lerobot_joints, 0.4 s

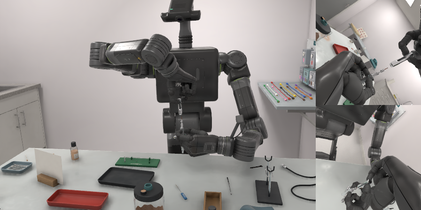R joints 105 20 -97 68 145 -93 -90, 439 -40 269, -4 7 -100, -76 64 8, 1, tips 18 34 107, 19 55 109, 7 44 66, -10 42 59, -22 41 53. L joints 33 10 -27 74 118 -72 14, 433 -48 172, -67 -72 18, -73 68 0, 0, tips 18 -35 106, 19 -55 108, 7 -45 63, -10 -43 56, -22 -42 51. Torso joints 370. Base. Camera 1378 -68 502, -97 -5 -24, -4 100 -4
{"right_j1.pos": 105.4, "right_j2.pos": 20.4, "right_j3.pos": -96.7, "right_j4.pos": 68.2, "right_j5.pos": 145.2, "right_j6.pos": -93.1, "right_j7.pos": -90.1, "right_grip.pos": 1, "right_thumb_x.pos": 18.4, "right_thumb_y.pos": 33.6, "right_thumb_z.pos": 106.5, "right_index_x.pos": 19.3, "right_index_y.pos": 55.1, "right_index_z.pos": 108.5, "right_middle_x.pos": 6.7, "right_middle_y.pos": 44.3, "right_middle_z.pos": 65.7, "right_ring_x.pos": -9.8, "right_ring_y.pos": 42.0, "right_ring_z.pos": 58.6, "right_little_x.pos": -21.9, "right_little_y.pos": 40.5, "right_little_z.pos": 52.7, "left_j1.pos": 33.2, "left_j2.pos": 9.9, "left_j3.pos": -26.8, "left_j4.pos": 74.0, "left_j5.pos": 117.6, "left_j6.pos": -71.6, "left_j7.pos": 14.3, "left_grip.pos": 0, "left_thumb_x.pos": 17.8, "left_thumb_y.pos": -35.1, "left_thumb_z.pos": 105.9, "left_index_x.pos": 18.9, "left_index_y.pos": -54.6, "left_index_z.pos": 107.8, "left_middle_x.pos": 6.6, "left_middle_y.pos": -45.3, "left_middle_z.pos": 62.9, "left_ring_x.pos": -10.0, "left_ring_y.pos": -42.7, "left_ring_z.pos": 55.9, "left_little_x.pos": -22.0, "left_little_y.pos": -41.6, "left_little_z.pos": 50.5, "t1.pos": 369.7, "forward.pos": 0.0, "left.pos": 0.0, "turn_left.pos": 0.0}

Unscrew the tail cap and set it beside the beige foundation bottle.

{"right_j1.pos": 107.0, "right_j2.pos": 33.9, "right_j3.pos": -98.5, "right_j4.pos": 80.2, "right_j5.pos": 144.6, "right_j6.pos": -87.3, "right_j7.pos": -84.3, "right_grip.pos": 0, "right_thumb_x.pos": 18.3, "right_thumb_y.pos": 34.8, "right_thumb_z.pos": 105.4, "right_index_x.pos": 19.8, "right_index_y.pos": 51.0, "right_index_z.pos": 106.5, "right_middle_x.pos": 6.7, "right_middle_y.pos": 44.2, "right_middle_z.pos": 65.0, "right_ring_x.pos": -10.6, "right_ring_y.pos": 42.1, "right_ring_z.pos": 58.4, "right_little_x.pos": -21.4, "right_little_y.pos": 41.0, "right_little_z.pos": 52.3, "left_j1.pos": 33.2, "left_j2.pos": 9.9, "left_j3.pos": -26.8, "left_j4.pos": 74.1, "left_j5.pos": 117.6, "left_j6.pos": -71.6, "left_j7.pos": 14.4, "left_grip.pos": 0, "left_thumb_x.pos": 19.9, "left_thumb_y.pos": -54.9, "left_thumb_z.pos": 94.1, "left_index_x.pos": 24.0, "left_index_y.pos": -33.7, "left_index_z.pos": 88.7, "left_middle_x.pos": 6.6, "left_middle_y.pos": -45.4, "left_middle_z.pos": 63.0, "left_ring_x.pos": -10.5, "left_ring_y.pos": -42.2, "left_ring_z.pos": 56.5, "left_little_x.pos": -21.5, "left_little_y.pos": -41.6, "left_little_z.pos": 50.9, "t1.pos": 370.0, "forward.pos": 0.0, "left.pos": 0.0, "turn_left.pos": 0.0}
